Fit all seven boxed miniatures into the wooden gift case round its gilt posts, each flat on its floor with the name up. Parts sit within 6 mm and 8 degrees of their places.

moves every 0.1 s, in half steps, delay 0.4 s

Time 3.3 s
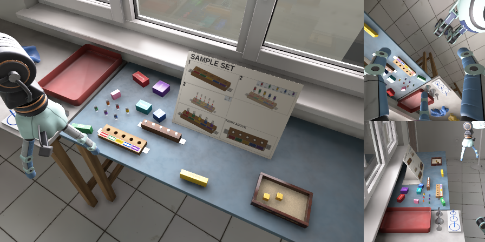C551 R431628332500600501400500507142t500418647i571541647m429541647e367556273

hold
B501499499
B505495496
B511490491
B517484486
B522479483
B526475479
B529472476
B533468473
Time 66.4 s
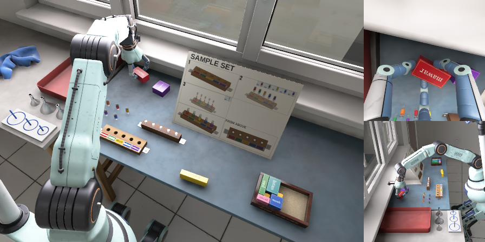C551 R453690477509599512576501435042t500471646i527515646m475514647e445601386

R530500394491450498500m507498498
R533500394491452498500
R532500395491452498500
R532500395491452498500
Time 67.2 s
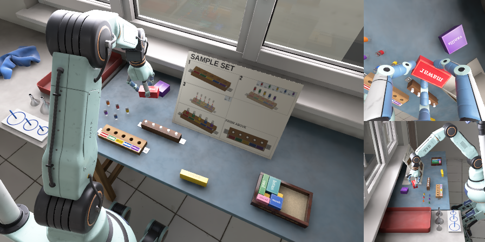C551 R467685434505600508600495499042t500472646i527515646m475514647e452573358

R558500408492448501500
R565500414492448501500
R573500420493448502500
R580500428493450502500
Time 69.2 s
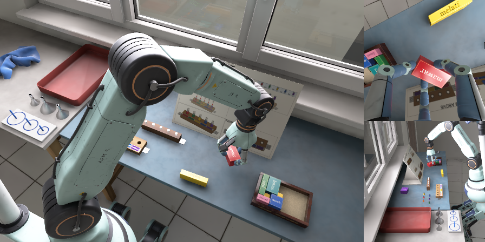C551 R555684358495600492468506595042t500472646i527515646m475514647e487577339

R600500451499452507500
R597500452499452507500
R597502452499452507500
R588504457501456506500
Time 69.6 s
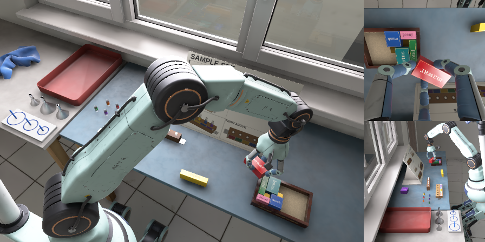C551 R576684348493599488436505576042t500472646i527515646m475514647e503588336

R564510467501468506500
R539514480500480503500
R520518491500490500500m507499498
R507520498
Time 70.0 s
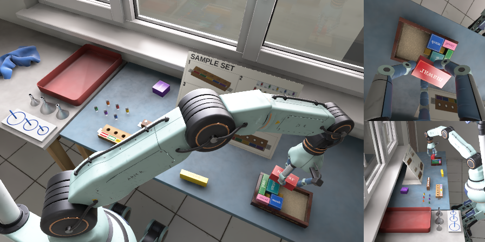C551 R597685338492599485413500549042t500472646i527515646m475514647e518607330

hold
hold
hold
R500508500502500501500
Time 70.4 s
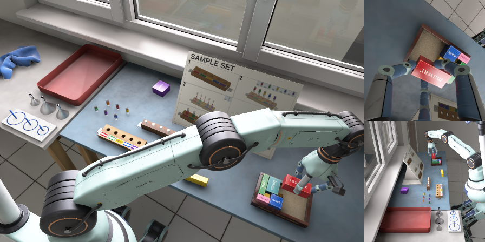C551 R602688335491598485409498541042t500472646i527515646m475515647e523616329

R500516500503500502500
R501518498
R500514500
R500510500
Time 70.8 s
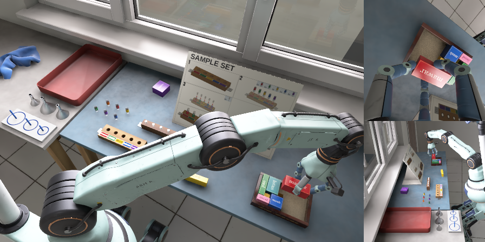C551 R602689335492598485409499541042t500472646i527515646m475515647e522616329

R500508500
R500508500
R500508500
R500508500
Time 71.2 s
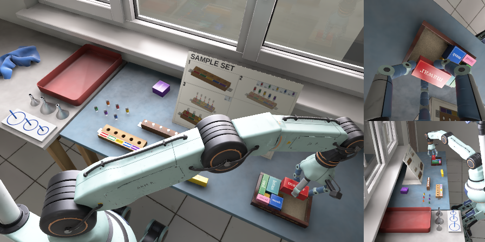C551 R602692335491599486409497541042t500472646i527515646m475515647e523618328

R502506501
hold
R500502503
R500506503
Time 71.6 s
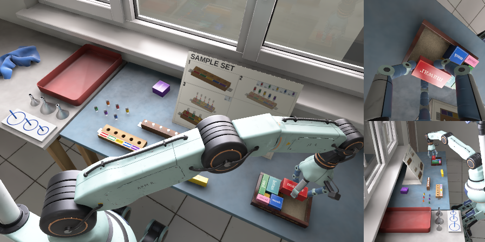C551 R602694335491599486409497541042t500472646i527515646m475515647e524619328

R500510500
R500508500
hold
hold
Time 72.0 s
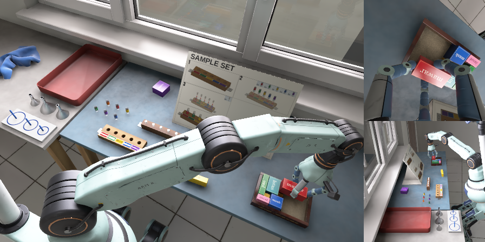C551 R602695335491599486409497541042t500472646i527515646m475515647e524619328

R496506502502500497500
R493510502503500492500t500502499i495498499m505499498
R493508502503500492500t500501500i498499500m502499500
Rt500499500i501501500m499501500
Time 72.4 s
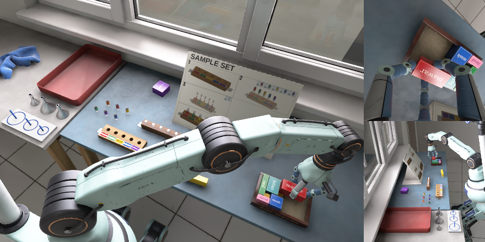C551 R602696335491599486409497541042t500472646i527516646m475515647e524620329

R500500500t500497500i502502500m497502500
Rt500495500i504503500m495503500
hold
hold
